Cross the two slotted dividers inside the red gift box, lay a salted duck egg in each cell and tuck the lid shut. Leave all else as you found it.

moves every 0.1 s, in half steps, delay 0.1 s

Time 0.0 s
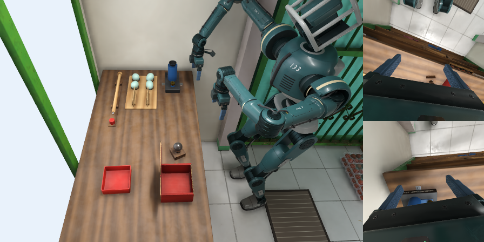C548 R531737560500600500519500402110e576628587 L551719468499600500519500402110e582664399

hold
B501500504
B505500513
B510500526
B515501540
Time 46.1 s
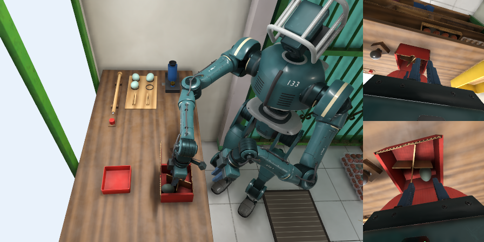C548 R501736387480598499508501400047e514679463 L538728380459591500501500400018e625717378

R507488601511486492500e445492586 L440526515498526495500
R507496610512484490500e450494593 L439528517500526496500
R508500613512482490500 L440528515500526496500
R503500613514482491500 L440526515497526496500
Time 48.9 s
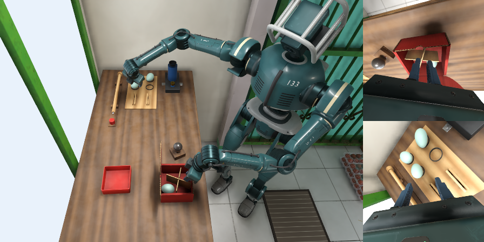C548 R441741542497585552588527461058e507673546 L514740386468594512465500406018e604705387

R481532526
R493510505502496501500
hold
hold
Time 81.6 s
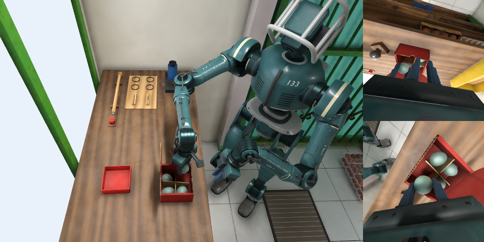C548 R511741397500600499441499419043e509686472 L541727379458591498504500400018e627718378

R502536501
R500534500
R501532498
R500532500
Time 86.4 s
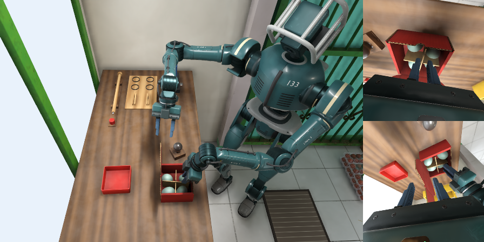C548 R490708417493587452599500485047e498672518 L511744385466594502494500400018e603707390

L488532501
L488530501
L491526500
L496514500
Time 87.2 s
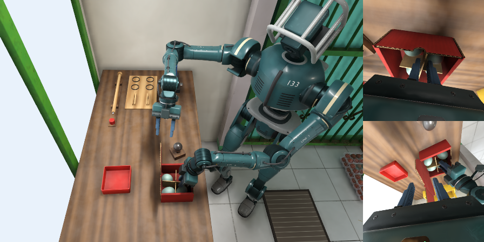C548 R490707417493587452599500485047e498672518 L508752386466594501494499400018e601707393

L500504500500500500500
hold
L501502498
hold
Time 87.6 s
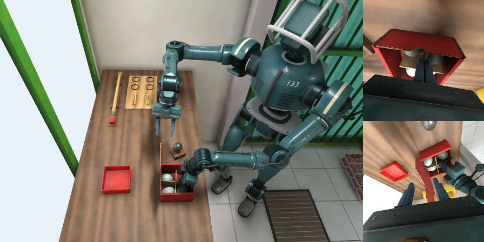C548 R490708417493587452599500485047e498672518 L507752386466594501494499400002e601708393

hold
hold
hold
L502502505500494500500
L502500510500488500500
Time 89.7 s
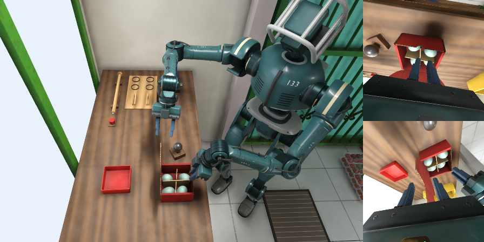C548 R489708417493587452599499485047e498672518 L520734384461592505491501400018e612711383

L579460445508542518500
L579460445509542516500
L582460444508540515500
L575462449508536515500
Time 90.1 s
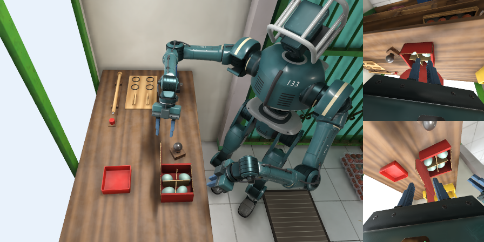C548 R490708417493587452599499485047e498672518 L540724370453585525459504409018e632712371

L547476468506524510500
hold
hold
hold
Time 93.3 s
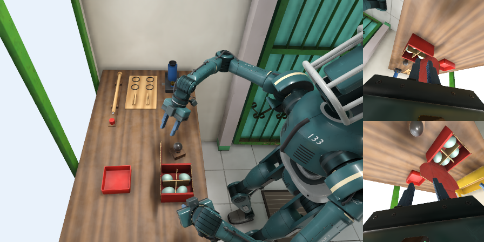C548 R492708423467587464573500432047e555672501 L511720346480581555408504461018e587711301

L500500500499500502500 B507519479
B506516482
B505513486
B504510490
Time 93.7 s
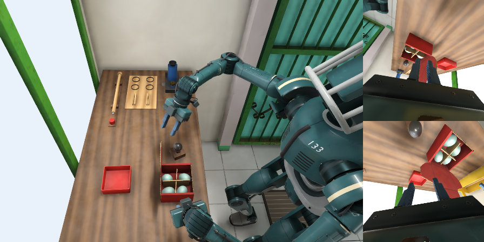C548 R493708423465587466569500428047e560672497 L507720346483581556406503467018e579711295

B502506493
hold
hold
hold
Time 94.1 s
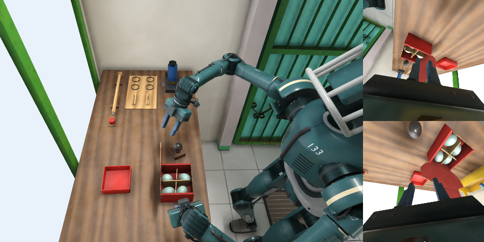C548 R493708423464587467568500426047e562672496 L506720346484581556405503468018e576711293

L500500500
hold
hold
R493506501495480502473 L468492510505514503503
R487512502491462504500 L433486519512530507500
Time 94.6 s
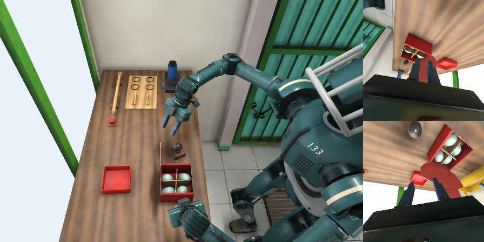C548 R493708423465587465569499428047e562672496 L505719346484581556405503470018e576711293

R484516505491458504500 L422484522512534507500
R487516502491460504500 L429484519512530507500
R488514501488460505500 L455488512509520505500
R487514502488456505500 L483494507
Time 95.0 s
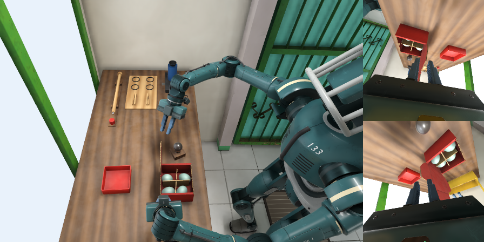C548 R489711424477582447590497457020e562677496 L489716350497574567400501494021e562696305

R488514505490454506500
R487514502490456506500 L498500499
R487514502489456503500
R489516503489456503500
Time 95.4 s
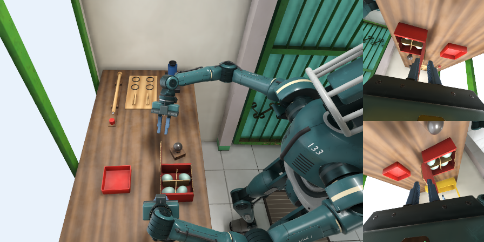C548 R487714424492577437599498486020e559680492 L488716350496574567400500494021e562696306

R494510503493468505500
hold
R499500502
R499500502500500500500
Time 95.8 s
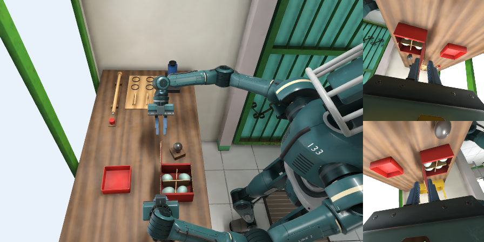C548 R485715425503574433600500504020e555682486 L488716350496574567400500494021e562696306

hold
hold
R500512487 L497514514
R499524472e494504490 L496530529500502500500
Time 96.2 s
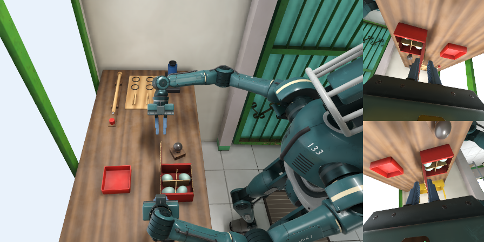C548 R485716425503574433600500504020e555682485 L488716351496574567400500494021e562696306

R500530466 L495536534
R501530469 L496534529
R502530474 L499528527
R501526478 L499524522
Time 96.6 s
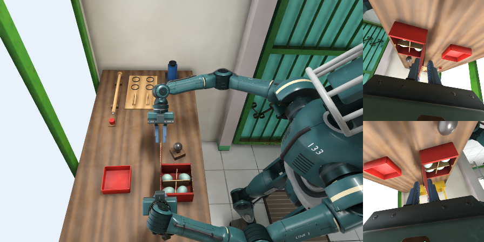C548 R485722418503574433600500504020e553684483 L487724358497574567400500495021e562698310

R501522480 L499522520
R500520482 L500520518
R501512489 L501512512
hold
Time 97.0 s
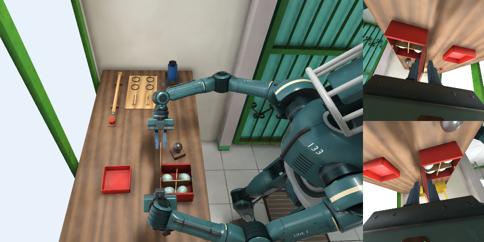C548 R486727414503574433600500504020e553687481 L487728362497574567400500495021e562700313

hold
R499500502502500501480 L498498499500500500479
R498500499
L500500500
hold
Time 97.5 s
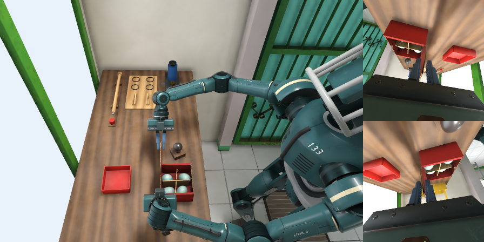C548 R486727414503575433600500504007e553687481 L487728362497574567400500495011e562700313

hold
hold
hold
hold
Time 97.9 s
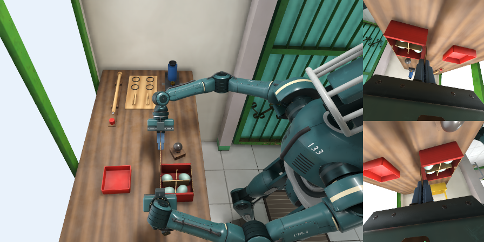C548 R486727414503575433600500504002e553687481 L487728362497574567400500495002e562700313

hold
hold
L501502498
hold
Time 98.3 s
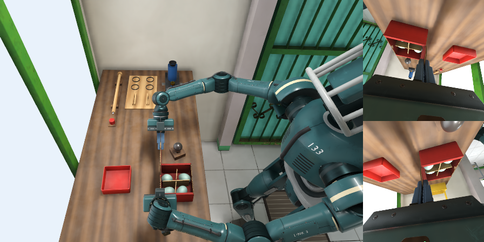C548 R486727414503575433600500504002e553687480 L487728362497574567400500495002e562700313

hold
R504500502500510500500 L504502500500490500500
R506500501500522500500 L509502500500480500500
R511500501499530502500 L511504501500472500500
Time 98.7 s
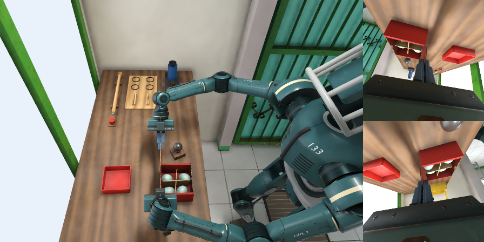C548 R486727413501575434600500501002e553687482 L487728362495574567400500492002e563702312

R512500499500534500500 L512504502500466500500
R512500499500536500500 L514504503501464498500
R513500498500536500500e528484537 L513504505501464498500
R513500498500536500500e522486530 L514504508501464498500
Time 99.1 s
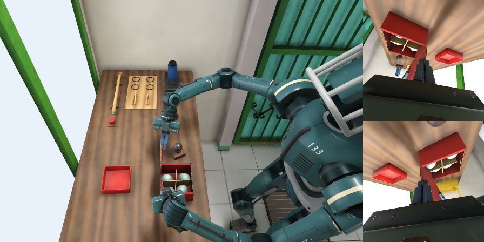C548 R488727413484575435597501477002e559687490 L490728362478574563405499469002e570711307

R513500498500536500500e519488524 L512504507501464498500
R512500495500536500500 L512504507501464498500
R512500495500536500500 L511504508501462498500
R511500492500536500500 L513504509499462497500
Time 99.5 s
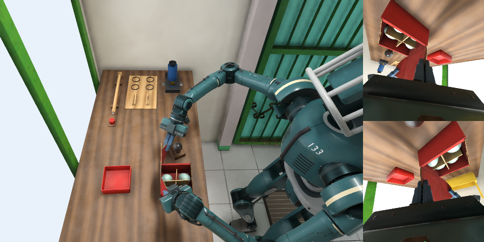C548 R491727412464574443585501448002e565684497 L493728364459573554419498441002e578720305

R511500492500536500500 L510504510499464497500
R509500491500536500500 L510504510499464497500
R510500490500536500500 L510504512499464497500
R508500489500536500500 L510504512499464497500
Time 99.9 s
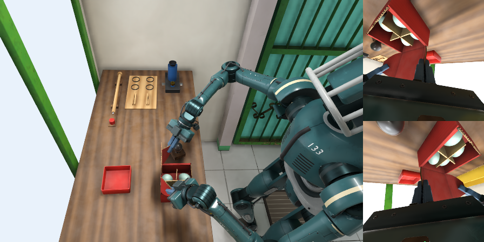C548 R494727410449574455568501426002e565684496 L495728366445573541439498421002e581724308

R507500488500534500500 L509504514502464496500
R507500488500534500500 L507504513502464496500
R505500487500536500500e477510472 L506504514499466497500
R505502487500536500500 L506504514499466497500
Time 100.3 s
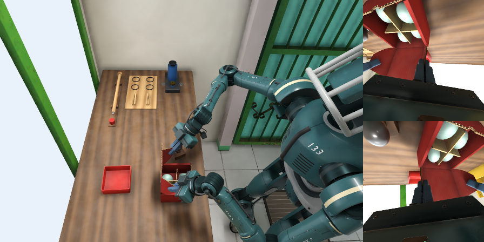C548 R495727409440573468548501412002e562687493 L496728368436572527461499408002e582727313

R504500484499534502500 L505506516501464498500
R504500484499534502500 L503506515501464498500
R504500484499534502500 L503506515501466498500
R505502487499526506500 L504506514501474503500
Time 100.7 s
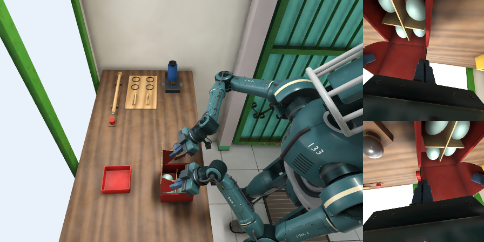C548 R496727406433572486521501402002e557690485 L497728370431572508488499401002e582728322

R507506490498518512500 L508510511502482510500
R513510493499510520500 L514514508500490516500
R518512496499502527500 L518516505499496522500
R520516497499498531500e514522508 L519520503498500529500
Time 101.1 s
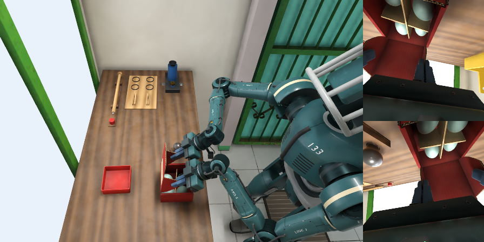C548 R499729404423563497504500400002e556697480 L499730372422563497504500400002e587732324

R520520497500498534500 L520524504499500531500
R520522497500498534500 L519526503498500533500e547524471
R520522497500498534500 L519526503499500531500e545518472
R517524498500498534500 L517528502499500531500e544518478
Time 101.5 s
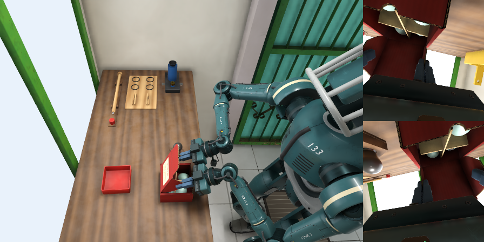C548 R502732405410543497504500400002e559701481 L503733372410543496505500400002e595737320

R515526497500498534500 L517528502498500533500e541516483
R514524496502498530500 L514528503498500529500
R511520497501498523500 L512524504498502521500
R506512497502498513500 L507516504499502511500
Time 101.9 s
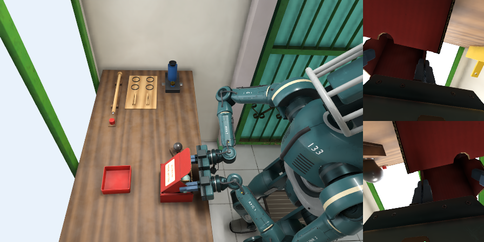C548 R505737405401515496504500400002e563710479 L506738372401515495505500400002e605741315

L504510505499500502500
hold
R502504496501498498500
hold
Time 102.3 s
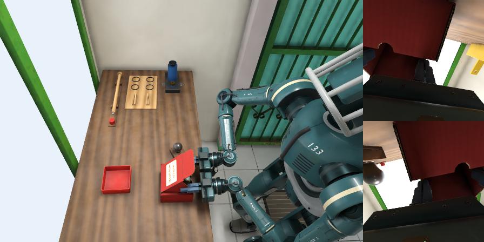C548 R506738405401511496504500400002e564711479 L507739372401511495505500400002e606741315

R500502496
R500502496503498499518
R499502497
R500502500
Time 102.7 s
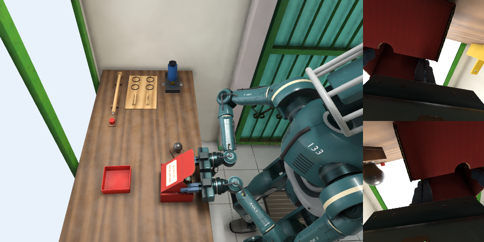C548 R506738405401511496504500400003e564711479 L507739373401511495505500400002e606741315

R500502504
R502502505501500498500
R518500505
R534496505
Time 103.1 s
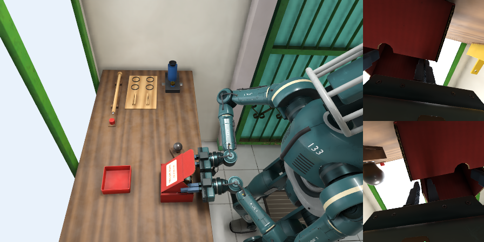C548 R507738405401512496505501400020e564711480 L507739373401510495505500400002e606741315

R542494507502498496500e507498513
R537490511506494494500e507486522
R524478524514486487500e510460549
R507468538522476480500e515428574
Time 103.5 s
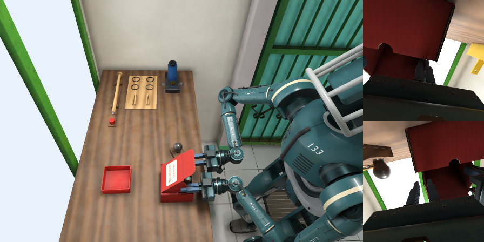C548 R514737406401514494507502400020e566710483 L507739373401510495505500400002e606741315

R498462542528470474500
R493460539530468473540
R485458528530468473540
R477458517529468470540
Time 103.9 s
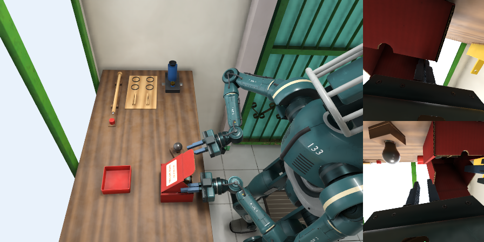C548 R515729415409534478529519406024e571692499 L507739373401510495505500400002e606741315

R468454505529468470540
R462454498529468470540
R461454493529468470535
R460456490531468471500
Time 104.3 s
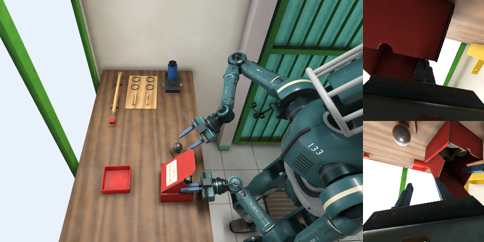C548 R509719416425558468556530423060e572675504 L507739373401510495505500400002e606741315

R464460487531468471500
R468464483529468470500e455444458
R476470476529466470500
R482476470531466471500
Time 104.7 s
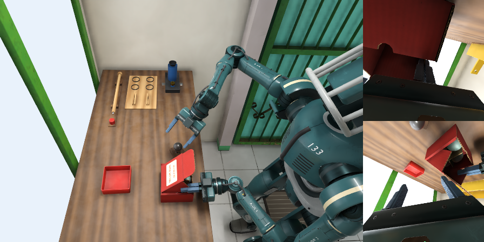C548 R501709414448579469579530446086e564662497 L507739373401510495505500400002e606741315

R489484462531468471500
R494492456531468471500
R501500448529468470500
R503506443528468472500
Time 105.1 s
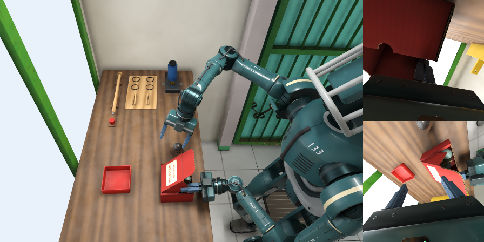C548 R498705404477596481596518478086e549654475 L507739373401510495505499400002e606741315

R508510438530468473500
R509512441529470475500
R506508463517482484500
R502502488505494496500
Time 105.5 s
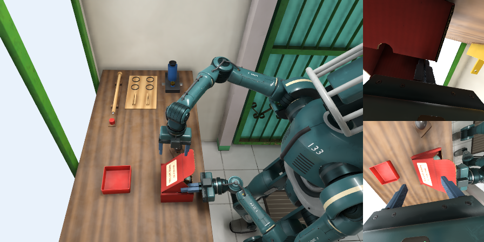C548 R499707393498600498600502501086e542654456 L507739373401510495505499400002e606741315

R499500502
hold
hold
R512512502e502494508
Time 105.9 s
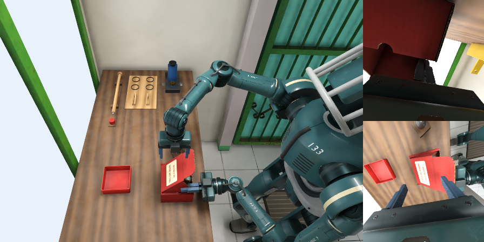C548 R500707391500600500600500504086e542654453 L507739373401510495505499400002e606741315

R525524504
R529528504
R528530503 L499506502
R526532502
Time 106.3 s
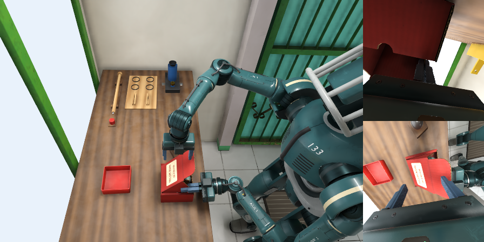C548 R504711392500600500600500504086e542654456 L507739373401510495505499400002e606741315

R522534501
R518540500502500496500
R515542501502500492500
R513542500501500489500
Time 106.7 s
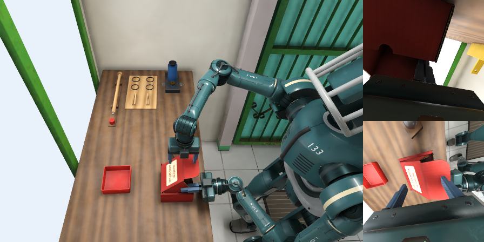C548 R509720392501600500600499504086e542658458 L507739373401510495505500400002e606741315

R511542501501500489500
R502542501500500491500
R491540500501500489500
R482534500500500487500
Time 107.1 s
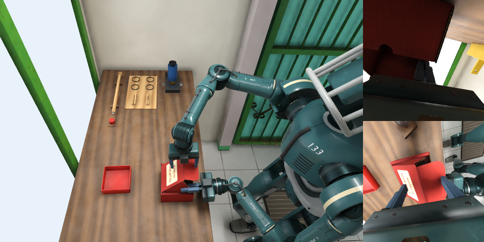C548 R510728392509600500600491503086e541664456 L507739373401510495505500400002e606741315

R478530499500500484500
R477524501500500482500
R478518499502500479500
R480516499502500476500
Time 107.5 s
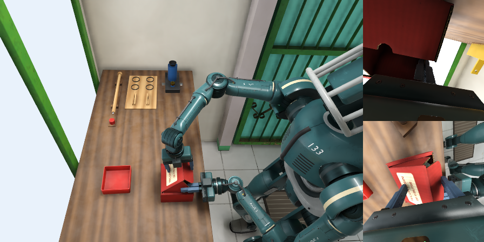C548 R507733392520598501598480503087e540668451 L507739373401511495505499400002e606741315

R482518500500500475500
R491514500500500484500
hold
hold
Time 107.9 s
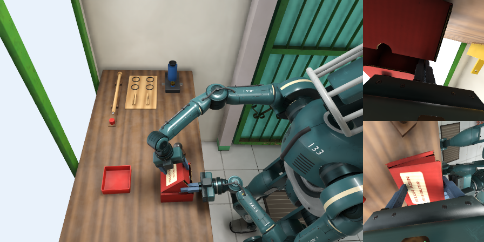C548 R503734392535594502594465504087e539673440 L507739373401511495505499400002e606741316

L500506500502502496518
L501504498
hold
L500496500
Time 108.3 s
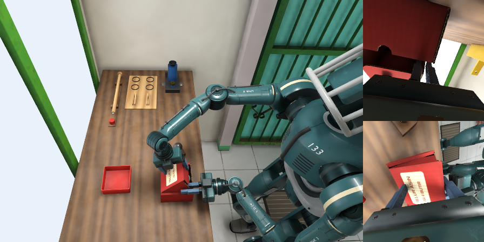C548 R503735392535594501593465504087e539673440 L507740372401512496504499400017e606741315

L513496500
L531494501
L542492502
R502510501 L544496499500498500540
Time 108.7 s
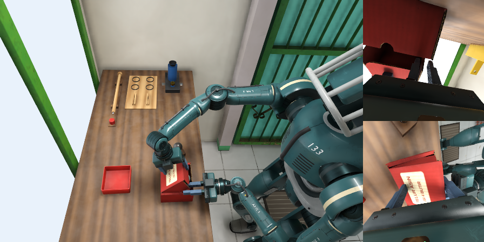C548 R503735392535594501593465504087e540673440 L512739373401512496504500400020e610742314

R504514502500500509500e499492522 L540492492500500500540
R508522502500500521500e501488546 L537486481500500500540
R511524501499500527500e503486554 L532476470500500500538
R511526501498502529500 L528472460e517492459
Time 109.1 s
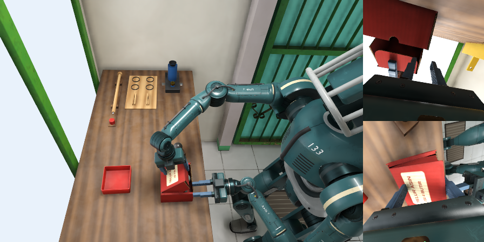C548 R504737392525597501597475504087e540670447 L521736370401512496504500400045e616742309

R509526500498500529500 L526468455e516492457
R509524500499500527500 L527468453e519492456
R506522501499500522500 L527468453e521488457
R506518501500500516500 L525470457e519486460
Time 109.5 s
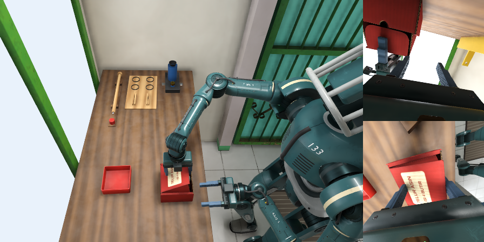C548 R506741392505600500600495504087e540669454 L527730361401512496504500400070e619741301

R506512501500500509500 L514482474
R509508500499500502509
R511506501499500497500
R509506500
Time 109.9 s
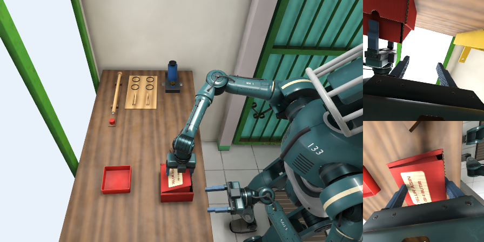C548 R507743392495600500600505504092e541668457 L530726355401512496504500400070e622739295

R506508501
R506510501 L500500500
R508512502
R509514500
